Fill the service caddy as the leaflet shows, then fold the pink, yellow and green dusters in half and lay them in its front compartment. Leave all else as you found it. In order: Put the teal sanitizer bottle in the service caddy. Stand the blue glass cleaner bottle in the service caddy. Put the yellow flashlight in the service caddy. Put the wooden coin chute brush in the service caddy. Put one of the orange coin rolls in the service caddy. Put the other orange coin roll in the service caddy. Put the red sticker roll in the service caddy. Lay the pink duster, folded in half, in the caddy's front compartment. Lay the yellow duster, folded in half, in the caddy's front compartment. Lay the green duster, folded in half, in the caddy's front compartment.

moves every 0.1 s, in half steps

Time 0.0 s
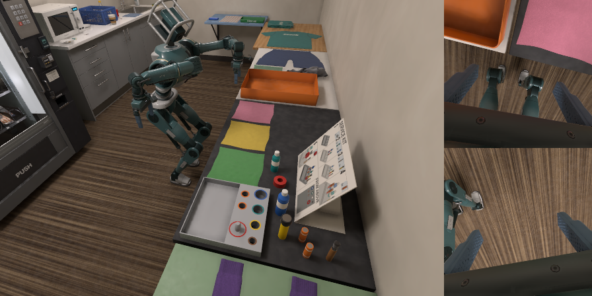C540 R400671510500600500477500403110e461617553 L524677642501600500476500403110e511637715

hold
hold
B500498500
B500496500
B501494500
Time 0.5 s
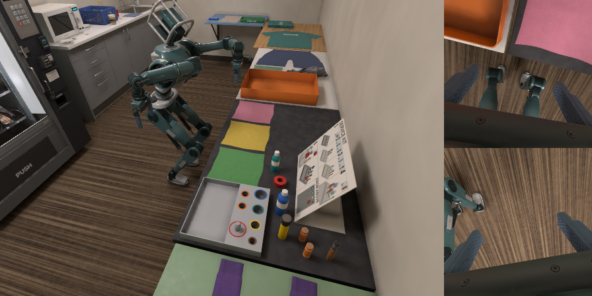C540 R400670510500600500477500403110e461617552 L523677642501600500476500403110e511637715

B501492500
B501490500
B501488500
B502486500
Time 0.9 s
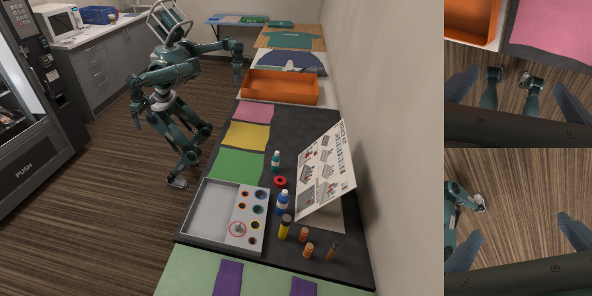C540 R399671505500600500477500403110e460617548 L523677637501600500476500403110e510637710

B502484500
B502483500
B502481500
B502479499
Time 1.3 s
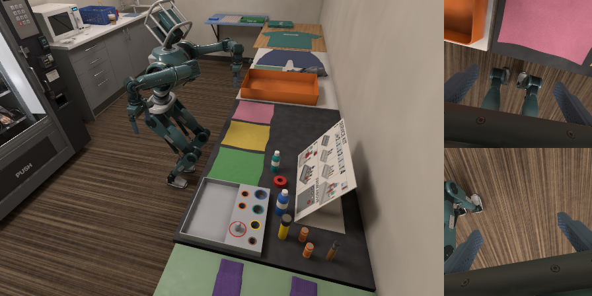C540 R398670497500600500477500403110e459617541 L522677629501600500476500403110e509637703

B503477499
B503476500
B503475500
B503473500
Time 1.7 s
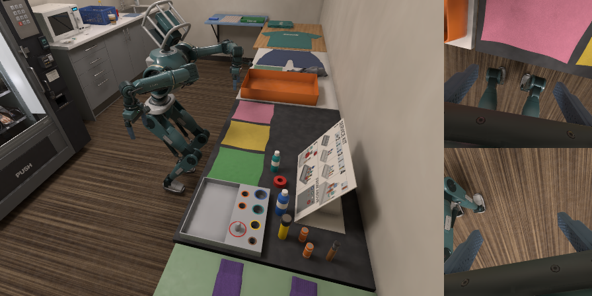C540 R396670486500600500477500403110e458617530 L520677618501600500476500403110e508637692

B503471500
B503470500
B503469500
B504467500
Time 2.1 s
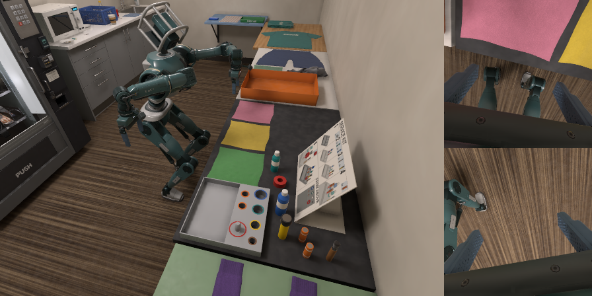C540 R395670474500600500477500403110e456617517 L519677606501600500476500403110e506637679

B504466499
B504466499
B504465500
B504463500
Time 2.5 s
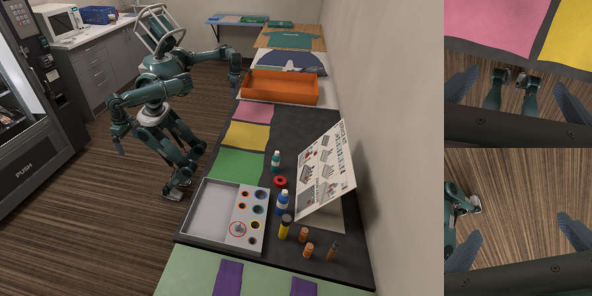C540 R392670457500600500477500403110e454617502 L517677589501600500476500403110e505637664

B504462500
B504462499
B504462499
B504461500
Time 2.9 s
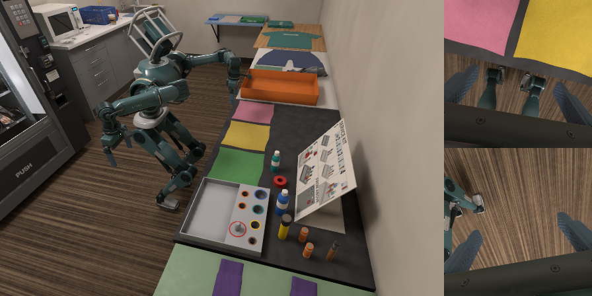C540 R390670442500600500476500403110e452617485 L515677574501600500476500403110e502637647

B505461500
B505460500
B504460500
B504460500
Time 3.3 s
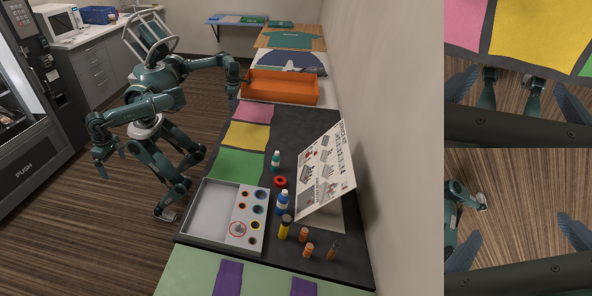C540 R388671422500600500476500403110e449617467 L512677554501600500476500403110e500637629

B505459499
B505459499
B504460500
B504461500
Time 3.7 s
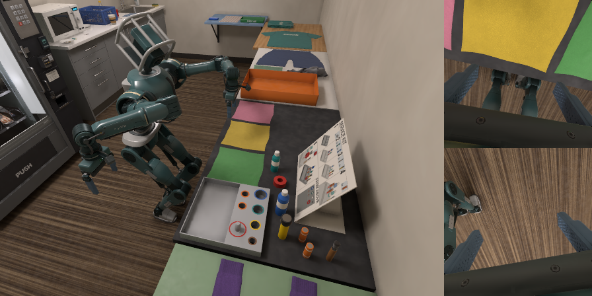C540 R385671405500600500476500403110e447617449 L510677536501600500476500403110e498637611

B504461500
B504461499
B504461499
B505463500
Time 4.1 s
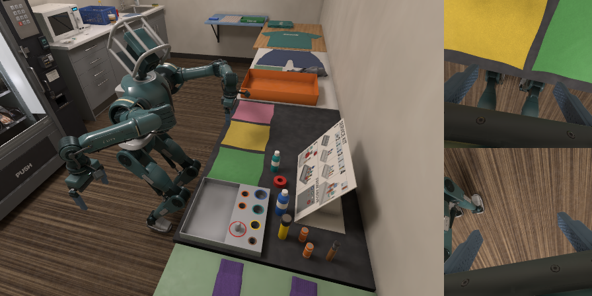C540 R383671389500600500476500403110e444617432 L507677520501600500475500403110e495637594

B505463500
B504464500
B503465500
B504466500
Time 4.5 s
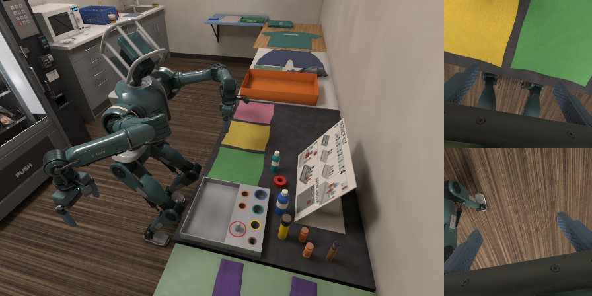C540 R380671372500600500476500403110e442617416 L505677503501600500475500403110e493637578

B504467499
B504468499
B503469500
B503470500
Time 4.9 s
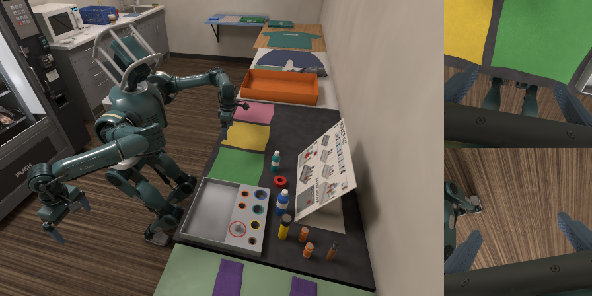C540 R378671359500600500476500403110e440617402 L503677490501600500475500403110e492637563

B503472500
B503474500
B503475500
B503477500
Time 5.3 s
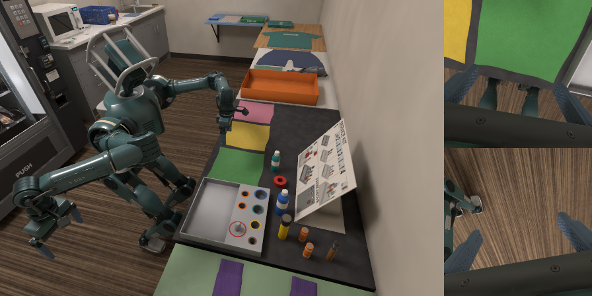C540 R377671346500600500476500403110e438617390 L502677477501600500475500403110e490637552

B502478500
B502480499
B502481499
B502483500
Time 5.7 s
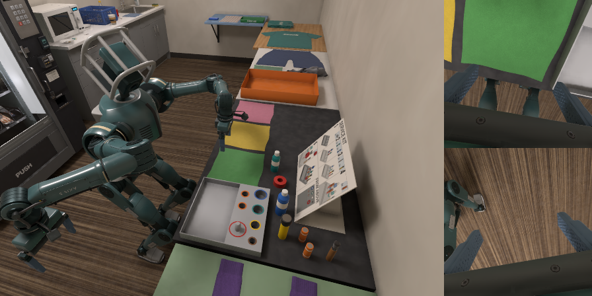C540 R375671337500600500476500403110e437617381 L500677468501600500475500403110e489637542

B502486500
B501488500
B501489500
B501491500
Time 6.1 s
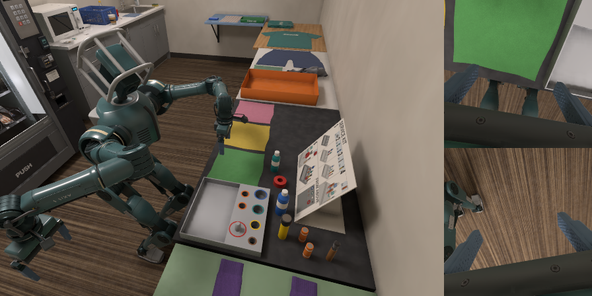C540 R374671332500600500476500403110e436617375 L500677463501600500475500403110e488637537

B501493500
B501495500
B500496500
hold
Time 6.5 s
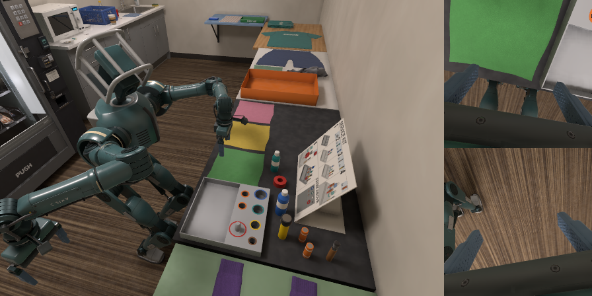C540 R374671330500600500476500403110e436617373 L499677461501600500475500403110e488637534

hold
hold
hold
hold
R497496500502496504500
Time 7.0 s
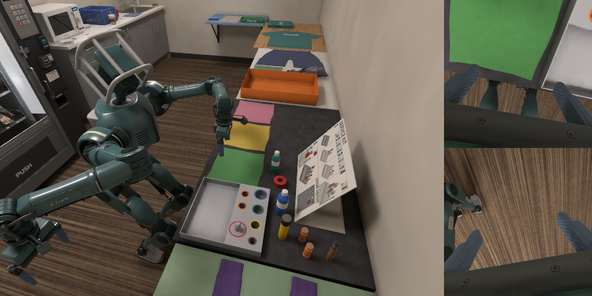C540 R374671330500600500476500403110e436617373 L499677461501600500475500403110e487637534

R494492501503490510500 L502498501
R493488502505488514500 L502498501500500497500
R492486501505488516500 L500496503
R489480502507486520500 L500496503498500496500
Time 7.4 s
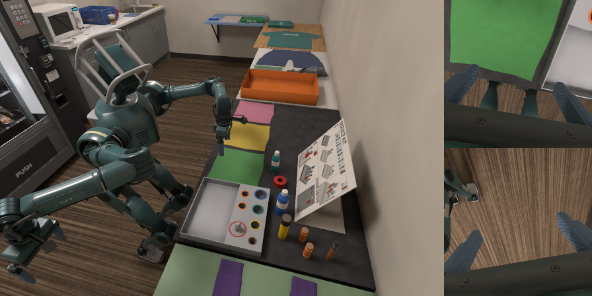C540 R373668331491600503484501401110e438619374 L499676461502600500475500403110e487637535

R489476504509482524500 L502496501499500494500
R491474506511480526500 L502496501
R492474504512482527500 L500496503500500497500
R493472502514484528500 L502496504498500496500
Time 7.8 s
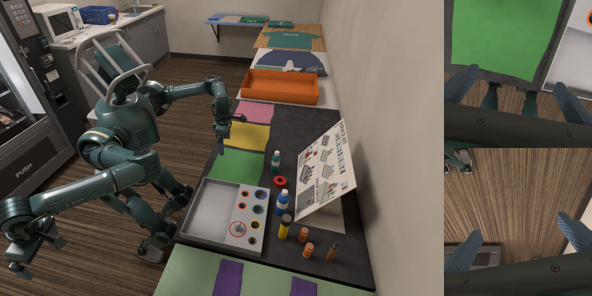C540 R370663332471595508497508400110e442623376 L500675462505600499475500403110e487636536

R495470504514484528497 L502496504499500494500
R496468505514484528500 L500496503499500494500
R499468504516484529500 L502496501
R504468505517486528500 L502496501500500497500
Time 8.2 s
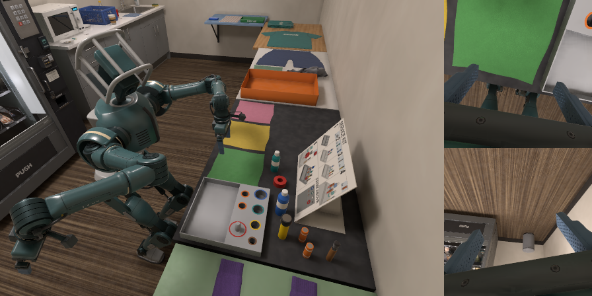C540 R370657332453587513505517402107e446629378 L500675462508600498475500403110e487636537

R504468505517488528500 L502496501498500496500
R506468505517488528500 L500496503498500496500
R510466507517488528500 L500496503498500496500
R512466507518490526500 L500496503501500496500
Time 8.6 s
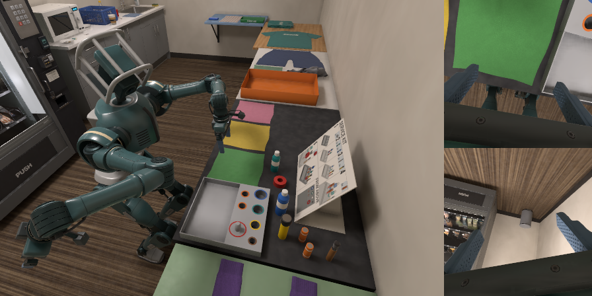C540 R371648334432571519509533406107e449636381 L500674463511599497475500403110e487635538

R512468507518492526500 L500496503501500496500
R514468505517492528500 L502496501498500496500
R518466506517494528497 L503494502498500496500
R521466508517496528500 L502494504500500497500
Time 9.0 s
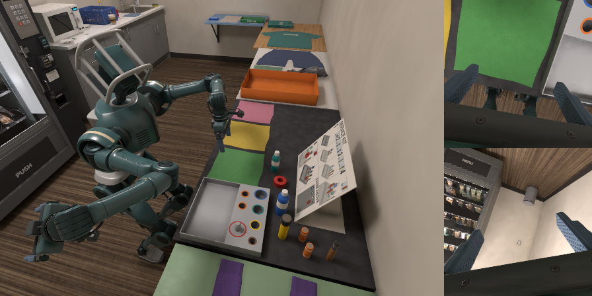C540 R375641335418552523506547412104e451642384 L501673463515599496475500403110e487635539

R523466510518496529500 L500496503501500496500
R527464510518498529500e508526516 L500496503499500494500
R530464513518500529500 L500496503
R532464514517502530500 L500496503498500496500
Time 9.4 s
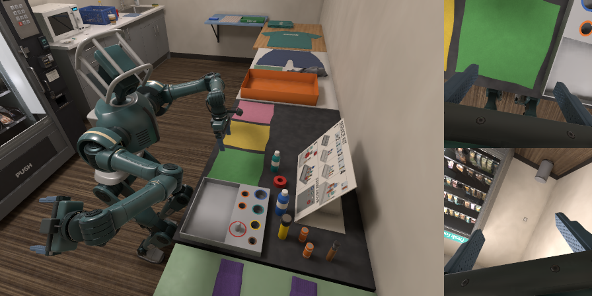C540 R380634337409533526497558419104e453649387 L501672464517598496475500403110e486634540

R535464514517502530497 L502496501
R541464516517504530500 L503496502500498497500
R544464518514506531500 L502496504500500497500
R544464521513508532500 L500496503499500494500
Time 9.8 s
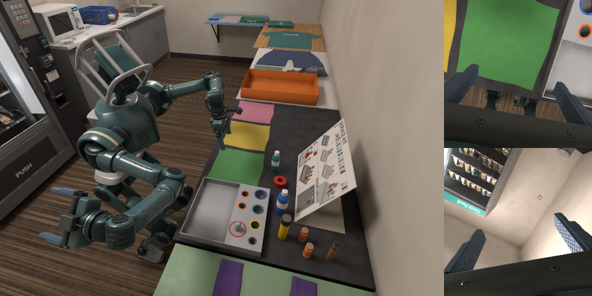C540 R390625341405504532478566428101e454656390 L501671465520598495475500403110e486634541

R546464522512510531500 L502496501499500494500
R551466526510512530500 L500496503498500496500
R556464529510514530497 L500496503498500496500
R556466535506516529500e500520510 L500494503
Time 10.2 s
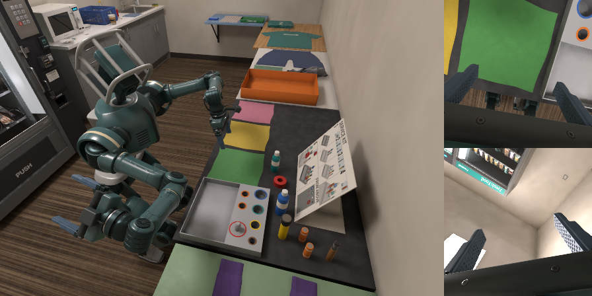C540 R401617347410479539457564436098e453663392 L501670465524597494475500403110e486633542

R555468536503518530500 L502494501500500497500
R560468540500520527500 L503496502499500494500
R564468545498524526500 L502496504
R560472547494524525500 L500496503500500497500
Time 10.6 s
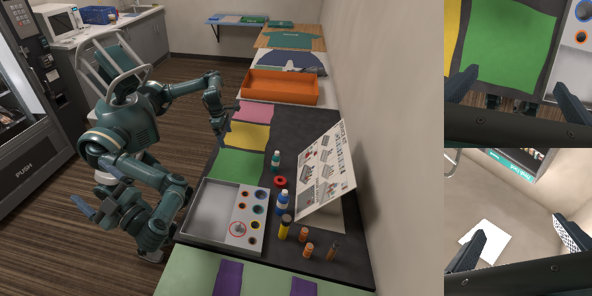C540 R415610356423462552436553445098e453667393 L502669466527596493476500403110e486633543

R558478546490524523497 L499496502500500497500
R560480550489526522497 L502496501499500494500
R562484554487526520500e487526488 L503494502499500494500
R559488554485526516500e476536472 L500494503498500496500
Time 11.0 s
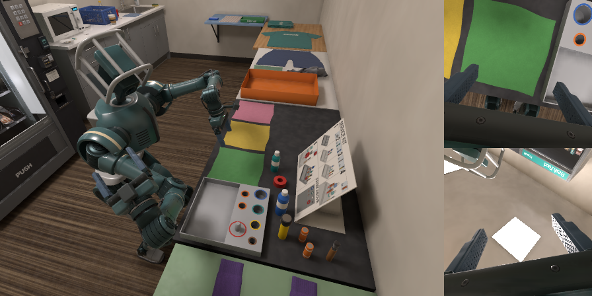C540 R428606367442456568419537455095e451672392 L502668466530595493476500403110e485632544

R556494552482528514500e469538464 L500496503498500496500
R554500551480528513500e469530462 L502496501
R551504548480524510500e471524466 L502496501500500497500
R530504530486514505500e479514474
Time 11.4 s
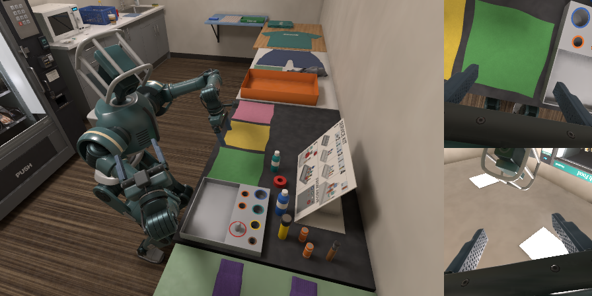C540 R439606377458461582409525466095e445678384 L502667466532594492476500403110e485631545

R508502509e493504490
hold
hold
R518504519490510503500e485508484 L500498503500500497500
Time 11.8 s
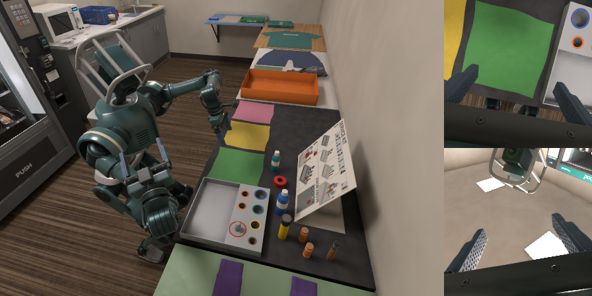C540 R441607379462464585408523468095e444679383 L502667467532594492476500403110e485631545

R540510537482520504497e469514464 L500496503
R548518543476524505500e462512457 L500496503499500494500
R549524542473526502500e461506456 L502496501
R544528538473524500500e466500459 L500496503500500497500
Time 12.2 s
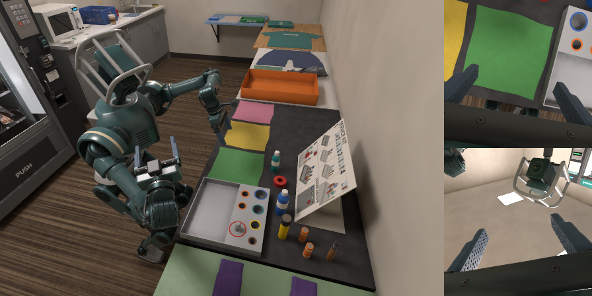C540 R451610388478479595403516481092e436681374 L502666467536593491476500403110e485631546

R540530533473522500500e469498464 L500494503498500496500
R540532530473520500500e471494466 L502494504499500494500
R536534525472518497497e471490466 L502494504499500494500
R534538521472518494497e471490468 L502496501
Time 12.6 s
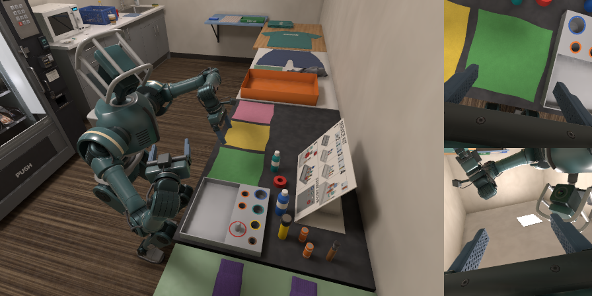C540 R458617394491497600401514491091e430680367 L503665468538592491476500403110e484630547

R533540520472518494500e471488468 L502496501500500497500
R531542516470516493500e470488470 L500496503498500496500
R528544513470514493500e472486471 L500496503499498494500
R527544510469512492500e473482472 L500494503
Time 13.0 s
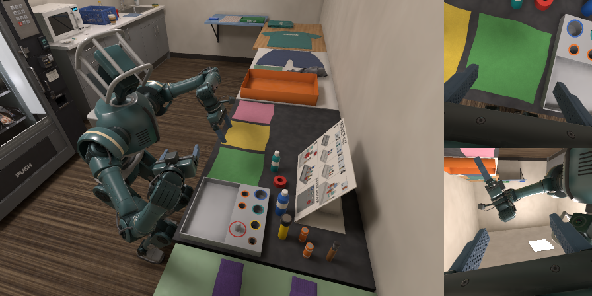C540 R466627398504522598402519500089e423677360 L503664468542590490476500403110e484630548

R525546506468510489500e475480474 L502496501500500497500
R524546505468508489500e475480476 L503496502498500496500
R522544504468506489497e477478478 L500496503498500496500
R519544502468504486500e478476479 L500496503499500494500
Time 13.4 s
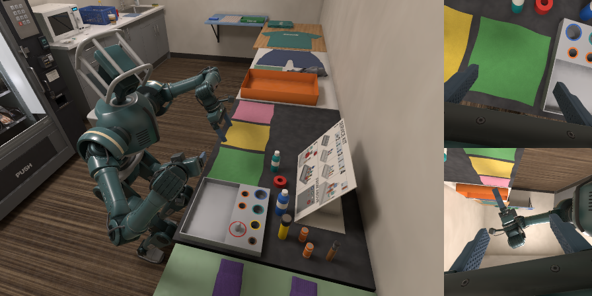C540 R471636399512541590403526501088e418672355 L503663469544589489476500403110e484630548

R517544500468502486500e479480482 L500494503
R516544499468498486500e482478484 L500494503500500497500
R514540501470496487500e485478486 L500496503500500497500
R514538501470496487500e487478488 L502496501499500494500
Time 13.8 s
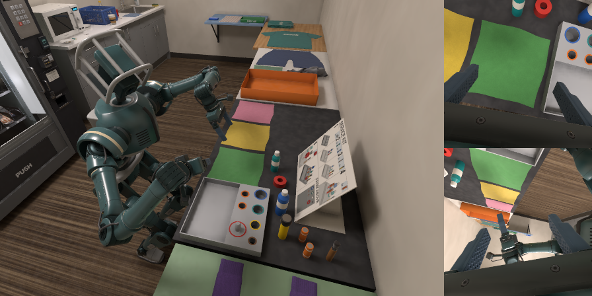C540 R475647399517562576407536491086e414668352 L503662469547588489476500403110e484629549

R513536500471494486497e487476488 L503496502
R511534498471490486500e488476489 L502496504498500496500
R511532498471490486500e492478491 L500496503498500496500
R510532500470488487500e498486496 L500494503500500497500
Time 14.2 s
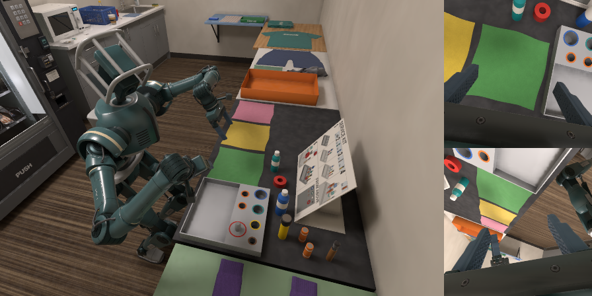C540 R478655399520576562412542476083e412663349 L504661470550586488476500403110e483629550

R508530499470486487500 L502494501501500496500
R510526500471486486500e503492500 L500496503499500494500
R509524502472486487500e498484496 L500496503498500496500
R507522500472484487500 L502494504498500496500
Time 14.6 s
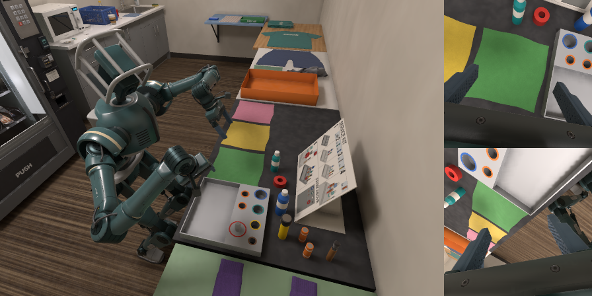C540 R479661399522586546420543458083e413660349 L504660471552584487476500403110e483628551

R507520500474484488497 L502496501
R509518502474482488500 L502496501500500497500
R508516503474482488500 L500494503499500494500
R506514502474482488500e503488500 L500496503
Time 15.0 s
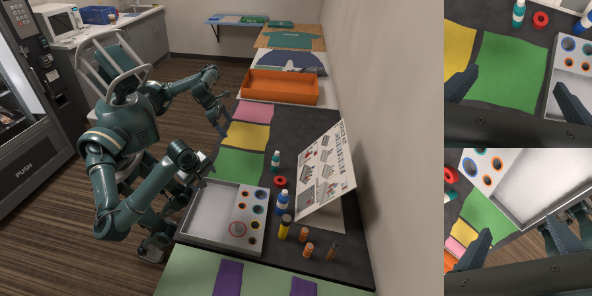C540 R481665399525592531431539439080e415659350 L504658471555583487476500403110e483628552

R506512502476482489500e500478497 L500496503500500497500
R506512502474480491500e507482500 L502496501498500496500
R506512502473480490500 L500496503499500494500
R508508503474480488500 L502494504499500494500
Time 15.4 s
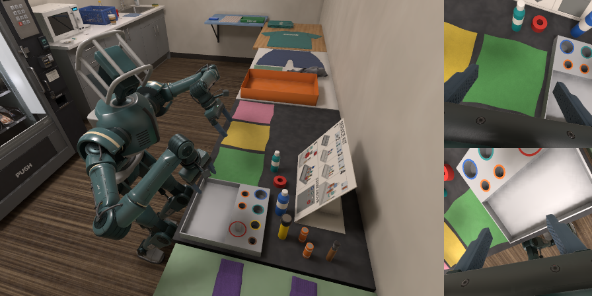C540 R483668399529594516445530422080e416655350 L504658472557581486476500403110e482628553

R508506503476480489500 L502492504
R508506503476480492500e509484504 L500496503500500497500
R506506502476480492497e501478498 L502496501498500496500
R506504502474480491500 L502496501498500496500
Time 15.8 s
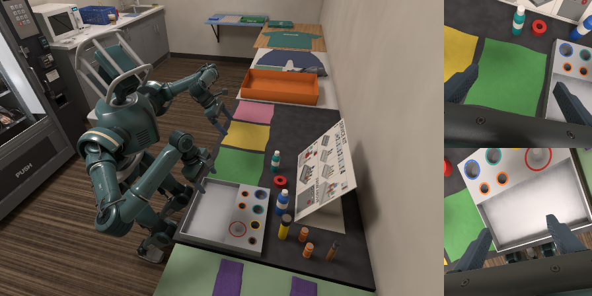C540 R484669400534594503460518410080e418652351 L505656472560579486476500403110e482628554

R506502502474480491500 L500494503501500496500
R506500502479482492500 L500494503501500496500
R503502502482484494500 L500498500500500497500
R503500502485488496500
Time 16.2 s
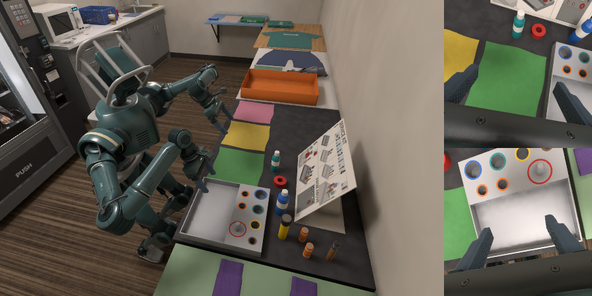C540 R485669400540591493473504404077e420651352 L505655473562577485476501403110e481628554

R503500502491494498500 L502500501
R502500501497498498500
hold
hold
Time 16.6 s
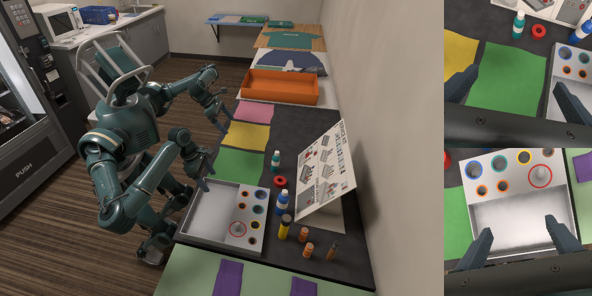C540 R486669401541590490476500403077e420651352 L505655473562577485476501403110e481628554

hold
B501500500
B508499500
L500500500 B522498500
B537497500
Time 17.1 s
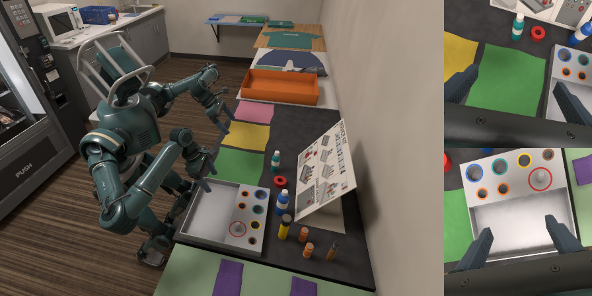C540 R489669399542590490476500403077e424651351 L508655472562577485476501403110e485628553

L506504499500500500500 B549497500
L503502500 B555496500
B556496501
B551496501
